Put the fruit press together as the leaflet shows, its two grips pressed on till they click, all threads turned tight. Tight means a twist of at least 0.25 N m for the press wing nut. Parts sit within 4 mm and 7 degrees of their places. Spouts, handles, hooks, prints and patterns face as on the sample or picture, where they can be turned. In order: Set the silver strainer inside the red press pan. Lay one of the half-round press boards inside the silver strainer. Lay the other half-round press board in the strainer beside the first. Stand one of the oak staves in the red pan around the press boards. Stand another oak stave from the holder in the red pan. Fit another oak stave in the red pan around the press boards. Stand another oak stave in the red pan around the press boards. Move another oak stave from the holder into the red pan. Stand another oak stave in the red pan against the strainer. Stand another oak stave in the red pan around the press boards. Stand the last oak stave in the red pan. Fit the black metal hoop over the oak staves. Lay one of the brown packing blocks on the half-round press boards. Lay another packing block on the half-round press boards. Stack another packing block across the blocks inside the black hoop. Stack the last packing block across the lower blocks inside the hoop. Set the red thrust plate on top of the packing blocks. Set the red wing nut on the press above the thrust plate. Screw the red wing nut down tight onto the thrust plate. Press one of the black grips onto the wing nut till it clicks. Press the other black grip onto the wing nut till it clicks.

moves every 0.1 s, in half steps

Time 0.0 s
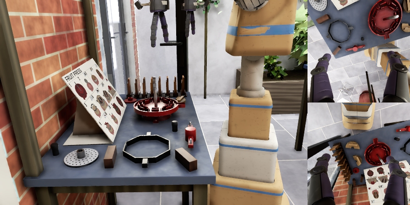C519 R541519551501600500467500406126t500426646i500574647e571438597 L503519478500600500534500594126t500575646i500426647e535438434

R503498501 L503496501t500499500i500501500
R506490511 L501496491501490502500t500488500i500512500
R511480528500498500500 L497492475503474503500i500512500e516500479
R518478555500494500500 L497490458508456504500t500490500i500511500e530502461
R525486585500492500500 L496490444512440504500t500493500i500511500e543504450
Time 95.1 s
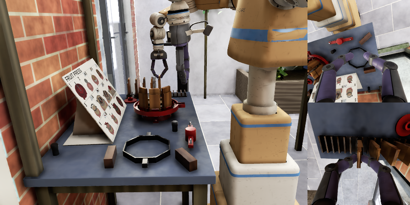C519 R503578601500600500400500505003t500490646i500510646e551483608 L518541425509599505471508405022t500519646i500481646e537449377

R504434492502496499500t500514493
R508432469502472499500
R511438443499444498500e495460491
R512452423499426498500e485464482
R512468419499422498500e478470476
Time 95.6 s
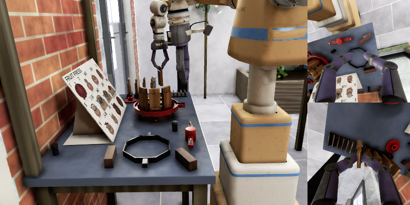C519 R505564589500600500406500466003t500491645i500510646e551474607 L518541425509599505471508405022t500519646i500481646e537448377

R512478419500420500500
R511482427500420500500
R512486434500418500500
R510490436499418498500
R509490439499420498500
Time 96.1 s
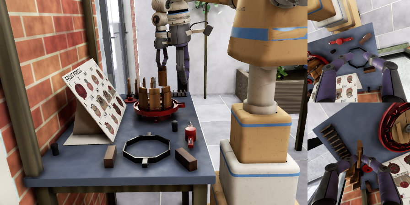C519 R507561572500600500452501412003t500491645i500510646e547469602 L518541425509599505471508405022t500519646i500481646e537449377

R511492443499420498500e478482470
R511492445500420500500
R509494445498422501500
R508494446498422501500
R509496443499420498500
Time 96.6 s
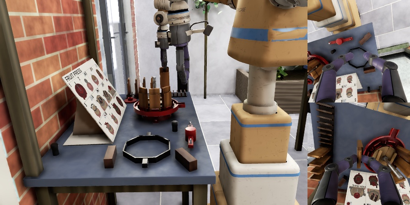C519 R509560558500600500520500402003t500491645i500510646e542466595 L518541425509599505471508405022t500519646i500481646e537449377

R510496441500418500500
R512496440500418500500e474488454
R510496436500418500500e475484450
R511498432500420500500e475486443
R511504427498420501500
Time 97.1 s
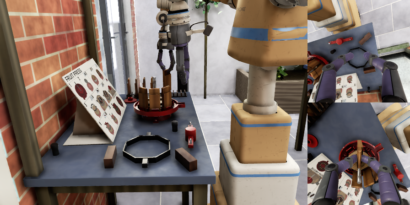C519 R511560541500600501579500439003t500491645i500510646e535463583 L518541425509599505471508405022t500519646i500481646e537449377

R514506422497420499500
R513510420499428498500
R512516429500438500500
R510520447498454501500
R507520467498468501500
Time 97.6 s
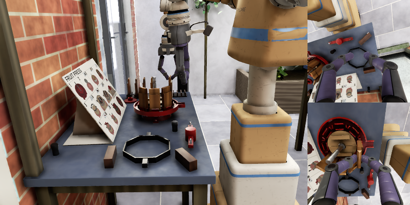C519 R514564524501600500599499490003t500491645i500510646e530464568 L518541425509599506471508405022t500519646i500481646e537449377

R504512488498484501500
hold
hold
hold
R503496501501500502500
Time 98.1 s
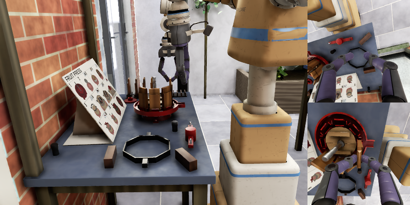C519 R514566523501600499600499494003t500491645i500510646e529465566 L518541425509599506471508405022t500519646i500481646e537449377

hold
R503500503502500499500
R502504506501500497500
R502506506
R502506506499500498500
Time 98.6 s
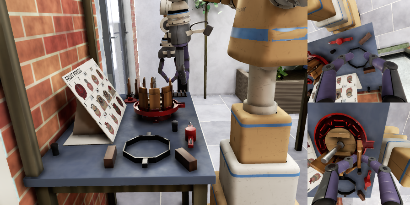C519 R514567524501600500600499495003t500491645i500510646e529466566 L518541425509599506471508405022t500519646i500481646e537449377

R503506503499502498500
R503506503
R503508501
R503508501
R503508501
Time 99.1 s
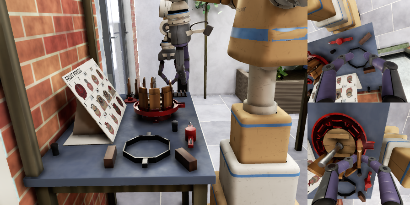C519 R514569524502600500600498494003t500491645i500510646e528468566 L518541425509599506471508405022t500519646i500481646e537449377

R503506501
R503508501
R503508501
R503508501
R503506501
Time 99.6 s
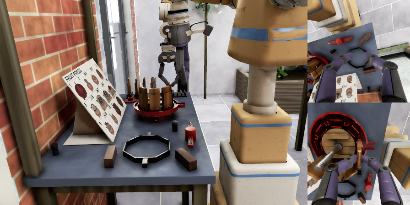C519 R514572524502600500600498494003t500491645i500510646e528470565 L518541425509599506471508405022t500519646i500481646e537449377

R503506503
hold
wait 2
R503498501t500507497i500488495
R503496501t500499500i500499500
Rt500498500i500502500
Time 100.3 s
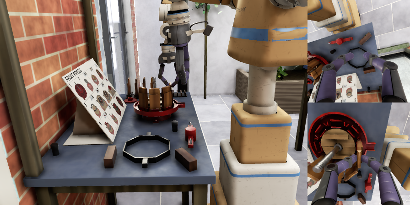C519 R514573524502600500600498494006t500489646i500511647e528470565 L518541425509599506471508405022t500519646i500481646e537449377

R503492501t500497500i500504500
R503472501t500497500i500504500
R503448501i500503500e510460503
R502418499t500497500i500502500
R502396499
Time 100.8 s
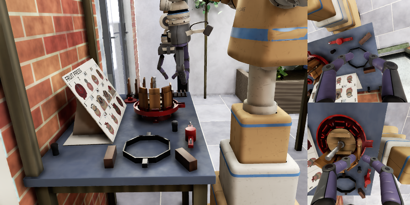C519 R514560524502600500600498494014t500485646i500515647e530463566 L518541425509599506471508405022t500519646i500481646e537449377

R504394500501500502500t500498500i500501500
R504406500
R503426501
R503450501500498500500
R503474501
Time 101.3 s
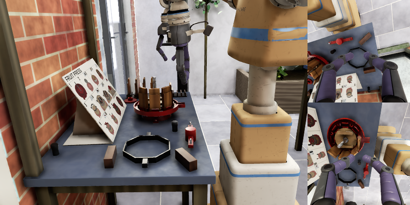C519 R514541524500600500600500494016t500483646i500516647e536450569 L518541425509599506471508405022t500519646i500481646e537449377

R503490501500500500500
hold
hold
R503498501
hold
R504498505
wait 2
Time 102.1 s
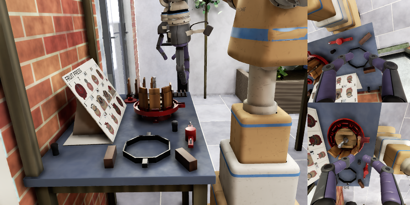C519 R514541524501600500600499494016t500483646i500516647e536449569 L518541425509599506471508405022t500519646i500481646e537449377

hold
B501499501
B506495508
B515488520
B525480532
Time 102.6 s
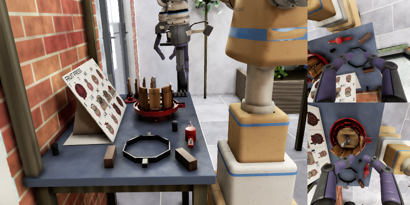C519 R510541524500600501600500498017t500483646i500516647e532449570 L518541425509599506474508404022t500519646i500481646e537449378

B532475540
R498500505 B533474540
B527479534
B518486523
hold
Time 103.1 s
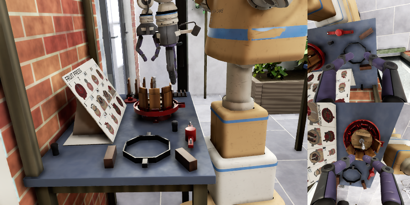C519 R491542525501600500600499509017t500483646i500516647e508449572 L511541427508599507485508401022t500519646i500481646e536449382

hold
hold
hold
hold
hold
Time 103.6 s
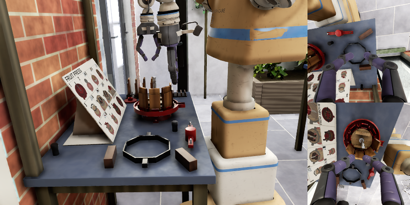C519 R492541525501600500600499509017t500483646i500516647e507449572 L511541427508599507485508401022t500519646i500481646e536449382

hold
hold
hold
hold
R502488523t500498500i500502500
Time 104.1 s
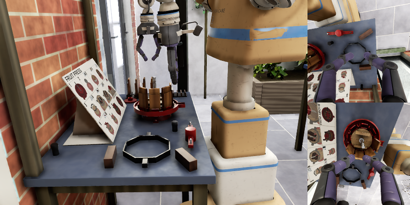C519 R492541525501600500600499509017t500483646i500516647e507449572 L511541427508599507485508401022t500519646i500481646e536449382

R504480550502502499500
R503484587504504500500
R504498614506504500500
R503514629509506501500
R502524632511506500500e525514578
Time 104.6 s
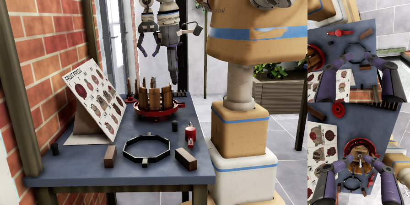C519 R492541550500600505600499505020t500481646i500518647e512449589 L511541427508599507485508401022t500519646i500481646e536449382

R502530632513506500500e527518571
R503534627513508500500e525524566
R503542623513508501500e523532562
R503548621513508501500e521536556
R504556618511506502500e522542552
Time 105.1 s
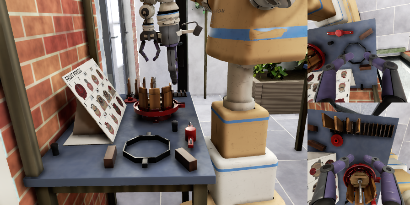C519 R492552582501599515600499498020t500481646i500518647e519456607 L511541427508599507485508401022t500519646i500481646e536449382

R503562610511506502500
R503568593509504501500
R502572574507504502500e507562529
R502562544505502502500e501558521
R502546523505502502500e495548508
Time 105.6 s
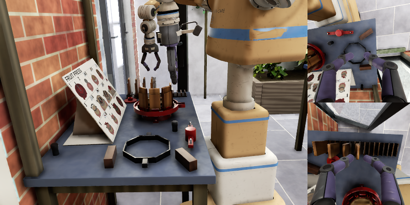C519 R492569601502598520600499495020t500481646i500518647e523469617 L511541427508599507485508401022t500519646i500481646e536449382

R500522504e494524502
hold
hold
hold
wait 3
R502496495
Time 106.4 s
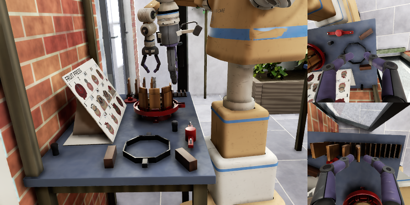C519 R492571602501598521600500495020t500481646i500518647e523473618 L511541427508599507485508401022t500519646i500481646e536449382

hold
hold
R502496499
hold
R502506499
R502522499
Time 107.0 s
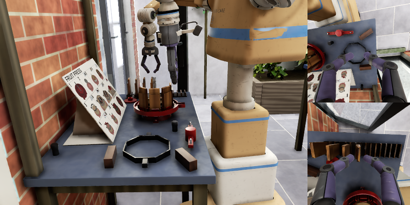C519 R492572601501598521600500495020t500481646i500518647e522473617 L511541427508599507485508401022t500519646i500481646e536449382

R502534499e490532495
R503538501500502500500
R503534501
R502528499
R504518499t500505500i500495500e498520501
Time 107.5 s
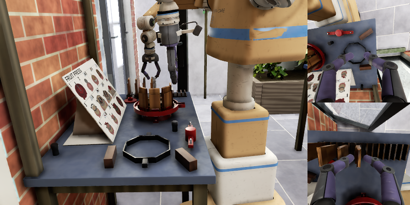C519 R492581601502598521600500494020t500481646i500518647e520479616 L511541427508599507485508401022t500519646i500481646e536449382

R502508499
Rt500505500i500495500
Rt500505500i500495500
Rt500505500i500495500
Rt500505500i500495500
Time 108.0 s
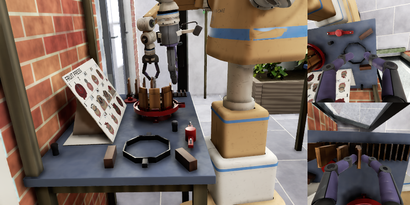C519 R492582601501598521600500494006t500489647i500512648e520481617 L511541427508599507485508401022t500519646i500481646e536449382

R504498499t500503499i500495498
R504498499t500508496i500486493
Rt500513493i500479489
R504498500t500514492i500478488
Rt500515493i500478489
hold
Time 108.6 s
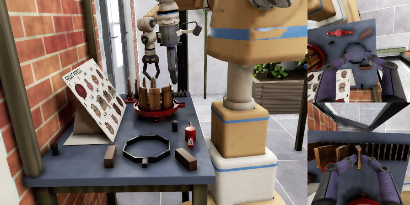C519 R492582601501598521600500494003t500490645i500510646e521481617 L511541427508599507485508401022t500519646i500481646e536449382

hold
R501482497
R501466497
R504446499
R502434493
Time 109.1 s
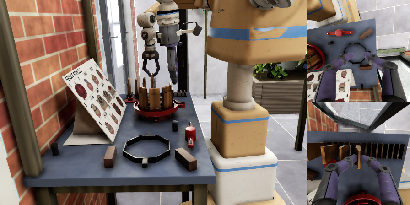C519 R492575601501598521600500494003t500490646i500510646e522478618 L511541427508599507485508401022t500519646i500481646e536449382

R494428462
R489430425e460452451
R484446395e441448422
R480462379e435446400
R479474371e438462391
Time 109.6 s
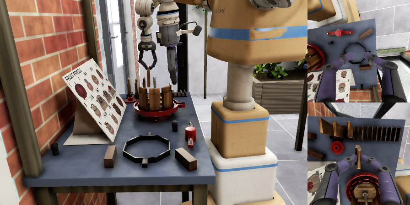C519 R488562579501598521600500494003t500490646i500510646e513467605 L511541427508599507485508401022t500519646i500481646e536449382

R479480369e445478386
R479488369e454480378
R479492371e464486377
R478496367e472500374
R479502371e480516379
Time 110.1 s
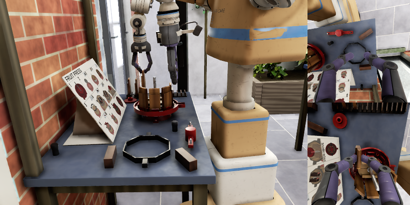C519 R482560545502598522600500494003t500490646i500510646e502462574 L511541427508599507485508401022t500519646i500481646e536449382

R482510383e489524391
R484516401e497528401
R489522431
R493522460
R498514484
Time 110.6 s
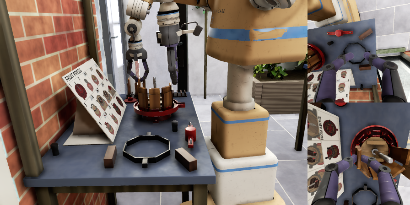C519 R479565525502598521600499494003t500490646i500510646e501469552 L511541427508599507485508401022t500519646i500481646e536449382

R501504497
hold
hold
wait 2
R502496506
R501496508
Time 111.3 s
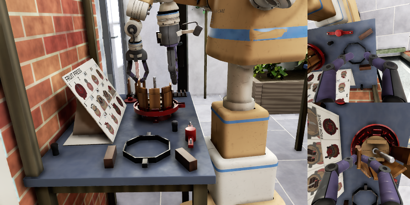C519 R479566525501598521600500494003t500490646i500510646e501469551 L511541427508599507485508401022t500519646i500481646e536449382

hold
hold
hold
R503500501
R503504501
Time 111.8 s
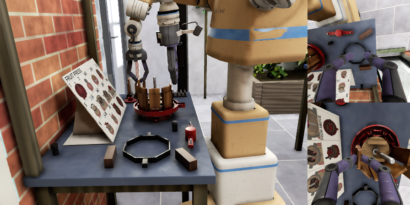C519 R478566526501598521600500494003t500490646i500510646e501469552 L511541427508599507485508401022t500519646i500481646e536449382

R503506501499500498500
R503508501
R503508501
R503508503
R503508503
